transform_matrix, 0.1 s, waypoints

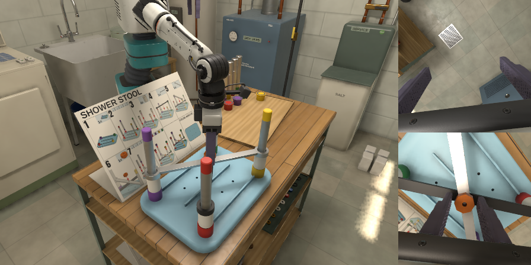R 49 -813 150, 0 0 -100, -38 -93 0, 46. L 420 308 341, 0 0 -100, 0 100 0, 128. Base. Camera -195 -1351 618, 30 78 -55, 93 -37 0
right matrix: 0.926 -0.378 -0.002 0.049 -0.378 -0.926 0.003 -0.813 -0.003 -0.002 -1.000 0.150; gripper: 0.046
left matrix: -1.000 -0.001 0.001 0.420 -0.001 1.000 0.000 0.308 -0.001 0.000 -1.000 0.341; gripper: 0.128
base: 0.000 0.000 0.000

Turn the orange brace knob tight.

right matrix: 0.905 0.426 -0.002 0.049 0.426 -0.905 0.000 -0.813 -0.002 -0.001 -1.000 0.150
left matrix: -1.000 -0.001 0.001 0.421 -0.001 1.000 0.000 0.309 -0.001 0.000 -1.000 0.341
